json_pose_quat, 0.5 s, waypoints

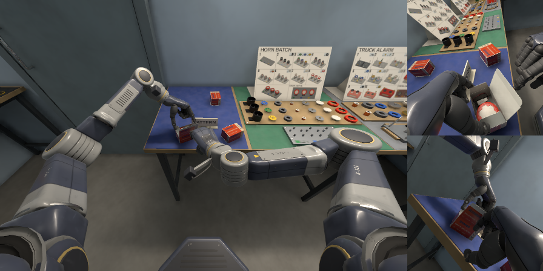R 466 33 60, 47 24 -85, 76 38 53, 25, tips 15 19 124, 15 75 125, 6 44 74, -10 40 66, -21 39 59. L 575 85 68, -33 -17 -93, -45 89 0, 51, tips 15 -2 125, 15 -92 127, 6 -44 74, -10 -40 66, -21 -39 59. Base. Head 0 46. Camera 115 0 469, 70 0 -72, 0 -100 0
{"right": {"position": [0.466, 0.033, 0.060], "rotation": [0.143, 0.504, 0.818, 0.237], "gripper": 0.025, "thumb": [0.015, 0.019, 0.124], "index": [0.015, 0.075, 0.125], "middle": [0.006, 0.044, 0.074], "ring": [-0.010, 0.040, 0.066], "little": [-0.021, 0.039, 0.059]}, "left": {"position": [0.575, 0.085, 0.068], "rotation": [0.184, 0.228, -0.955, 0.043], "gripper": 0.051, "thumb": [0.015, -0.002, 0.125], "index": [0.015, -0.092, 0.127], "middle": [0.006, -0.044, 0.074], "ring": [-0.010, -0.040, 0.066], "little": [-0.021, -0.039, 0.059]}, "base": [0.000, 0.000, 0.000], "head": [0.001, 0.798]}

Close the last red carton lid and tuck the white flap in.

{"right": {"position": [0.477, 0.037, 0.061], "rotation": [0.145, 0.503, 0.819, 0.234], "gripper": 0.026, "middle": [0.006, 0.043, 0.074], "little": [-0.021, 0.040, 0.059]}, "left": {"position": [0.576, 0.086, 0.067], "gripper": 0.028, "thumb": [0.015, -0.017, 0.125], "index": [0.015, -0.077, 0.126], "ring": [-0.010, -0.040, 0.065], "little": [-0.021, -0.040, 0.059]}, "head": [0.004, 0.798]}
